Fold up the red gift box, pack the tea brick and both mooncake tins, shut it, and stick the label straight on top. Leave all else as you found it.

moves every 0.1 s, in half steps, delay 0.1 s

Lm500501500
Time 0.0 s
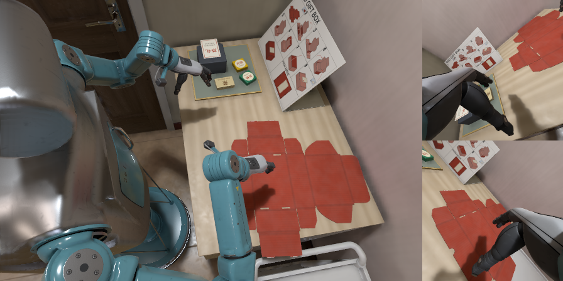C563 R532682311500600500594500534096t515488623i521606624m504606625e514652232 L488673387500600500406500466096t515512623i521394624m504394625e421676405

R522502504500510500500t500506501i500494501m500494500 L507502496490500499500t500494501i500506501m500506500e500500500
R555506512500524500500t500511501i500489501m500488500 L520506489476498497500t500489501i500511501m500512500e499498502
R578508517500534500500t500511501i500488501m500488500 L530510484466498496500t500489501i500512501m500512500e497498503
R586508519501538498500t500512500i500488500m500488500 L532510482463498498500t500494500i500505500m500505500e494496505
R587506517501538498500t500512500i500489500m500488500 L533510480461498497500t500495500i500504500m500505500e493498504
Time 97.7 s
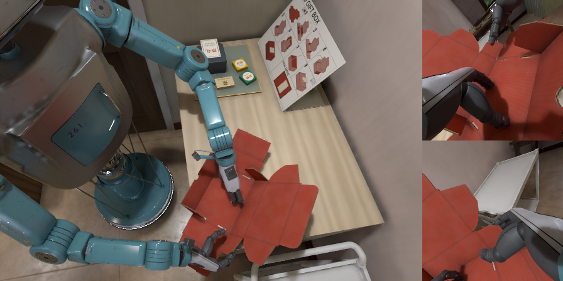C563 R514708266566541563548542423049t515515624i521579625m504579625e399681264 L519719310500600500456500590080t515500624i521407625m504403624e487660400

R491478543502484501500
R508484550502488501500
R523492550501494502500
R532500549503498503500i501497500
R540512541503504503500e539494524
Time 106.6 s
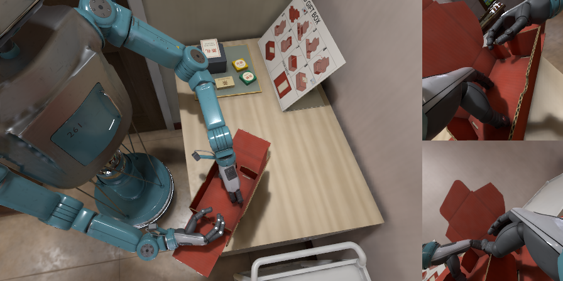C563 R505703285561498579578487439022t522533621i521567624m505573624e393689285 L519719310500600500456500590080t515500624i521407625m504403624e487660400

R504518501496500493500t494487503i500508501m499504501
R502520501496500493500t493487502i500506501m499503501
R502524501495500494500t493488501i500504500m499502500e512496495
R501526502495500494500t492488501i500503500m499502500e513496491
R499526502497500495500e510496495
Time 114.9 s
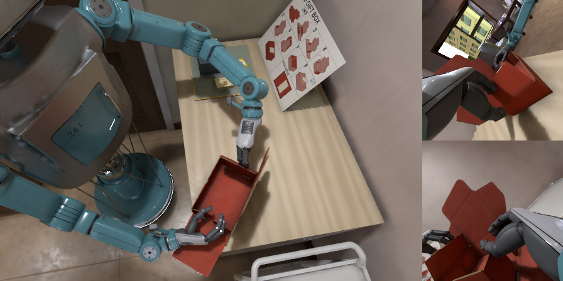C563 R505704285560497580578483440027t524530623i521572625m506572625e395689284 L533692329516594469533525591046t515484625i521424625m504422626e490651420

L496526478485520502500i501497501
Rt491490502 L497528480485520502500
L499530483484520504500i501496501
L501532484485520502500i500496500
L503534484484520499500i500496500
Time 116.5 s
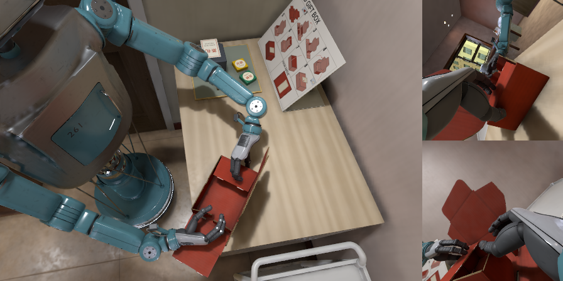C563 R505704285560497580578483440029t524529624i521573625m506572625e395689284 L531705321518584449558533575049t515485625i521420626m504422626e487660406

L499536498502492473500i501502499
L500526500501494482500
Lt501499500i501501500
Li500500501
hold
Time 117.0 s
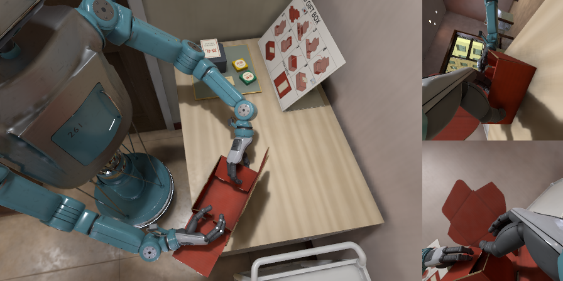C563 R505704285560497580578483440029t524529624i521573625m506572625e395689284 L531710321533580451559523577048t515485624i522423624m504422626e484663412

Li500499501
L502506499501500498500m500505500
L503508503502498494500
R494522500 L505510506502496492500m500505500
R494518500 L504510507502496492500m500506500
R494514500 L504510507500496492500i500499500m500505500
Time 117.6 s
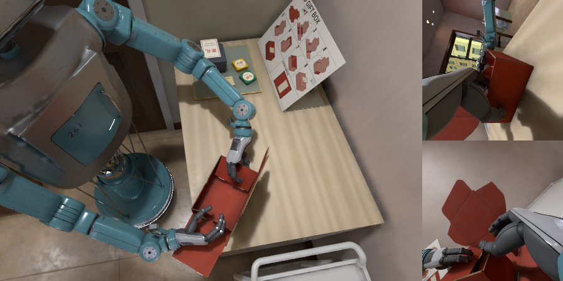C563 R505704285560497580578483440029t524528624i521573625m505573625e395689284 L531711322536579451559521578045t515485624i521422625m504427626e483664413

R494510498 L506510508500496492500m500506500
R494506498 L506510508501496490500m500501500
R496504501 L506508508503496490500t501489499i500507499m500504498
R498504501 L505508510502496492500t501478497i499514498m500508497
R498504501 L507508510500496492500t502471493i499519496m500511496
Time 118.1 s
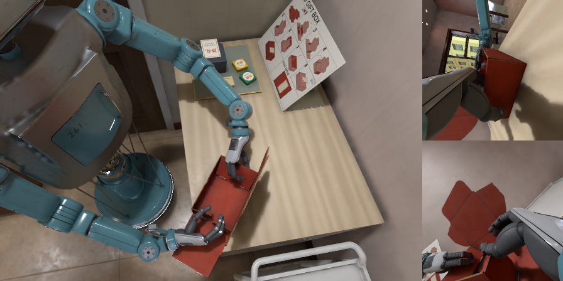C563 R505703285560498580578484440032t520526624i521573625m504573625e393689283 L532713323543576452559517579038t516480624i521423625m504431625e482665416

L507506510501496490500t502479494m500509497
L505504510501496490500t502482494i500516496m500512497
L502504507500496494500m500511497
Lt502485495i500514497m500512497
L505502504t503482494i499514496m500512496
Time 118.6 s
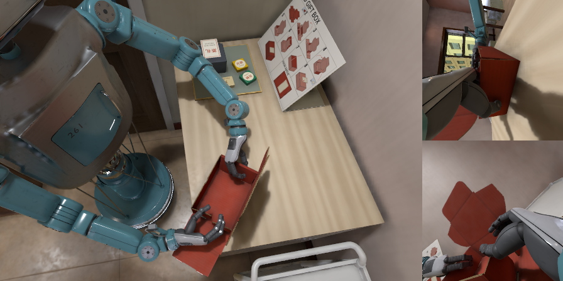C563 R505703285560498580578484440034t519524624i521573625m504573625e393689283 L532714325549573453557513581016t515467622i521434624m504438624e480666419

Lt503481493i499515496m501512496
L505502504
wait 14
Lt503481493m500513495
hold
hold
L507506504507498506500t502490497i500507498m500506497
L507510504513496514500t500499500i500499500m501500500
L505514504515496519500t500501500m500499500
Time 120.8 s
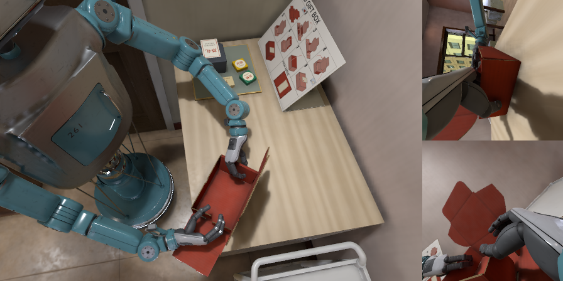C563 R505703285560498580578484440034t519524624i521573625m504573625e393689283 L532714325547576455557513581016t515467622i521434624m504438625e481665418

L505518504515496519500t500502500i500499500m500499500
L503520503517496520500
L503522503515496519500
L503518503511498512500t500504502i500498501m500501500
L503516505507498506500t501500501i500501500m500502500
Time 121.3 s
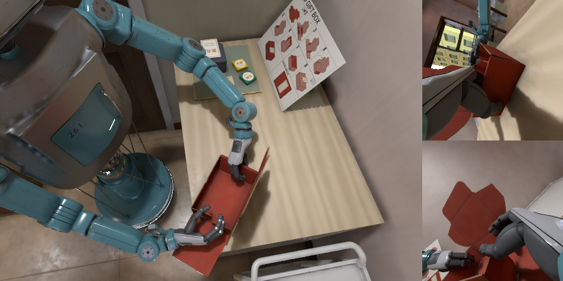C563 R505703285560497580578484440035t519524624i521573625m504573625e393689283 L533715325536586465553512584021t515469622i521432625m504435625e485662413

Lt501495500i500504500m500503500
Lt501495499
Lt500504501i501503500m500498500
Lt500494499i500505499m501502500
L502514507t501483495i500512497m501506498
Lt503474490i499518494m501510497
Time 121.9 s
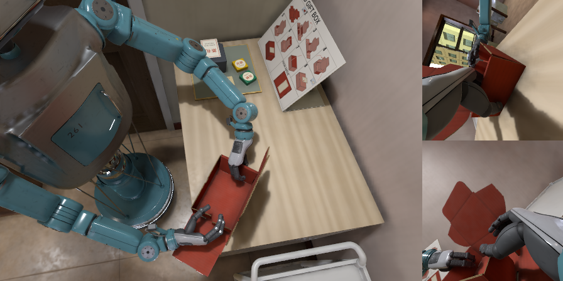C563 R505703285560497580578484440035t519524624i521573625m504573625e393689283 L533716325535587466552512584022t515470624i521431625m504434625e485662412

hold
Li499518494m500511497
hold
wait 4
L502510507499502504500
L502508507494504505500
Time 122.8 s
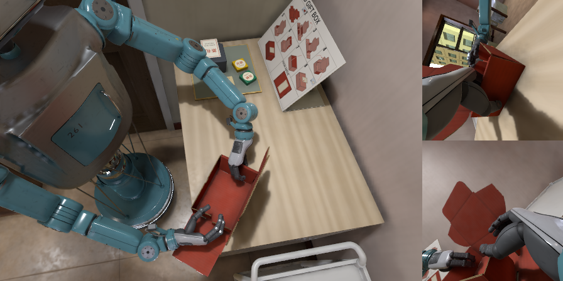C563 R505703285560497580578484440035t519524624i521573625m504573625e393689283 L533716325535587466552512584018t515466623i520432625m504435625e485662412

L502506507492506506500
L502504507492506506500
L502502507490506507500
L502500507490506507500
Lt502479491m501512495
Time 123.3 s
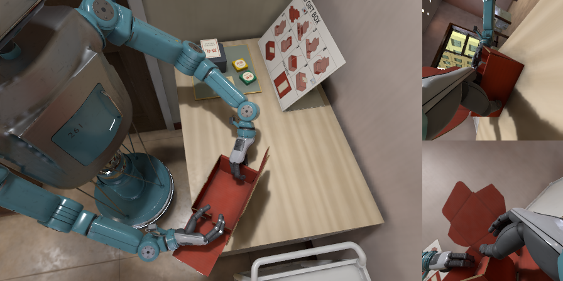C563 R505703285560497580578484440035t519523624i521573625m504573625e393689283 L533716325529586457556521580017t515466623i520432625m504434625e485663410

L501500502498502501500
hold
hold
Lt498497502i501507500m500507500
Lt498494502i502507501m500512496
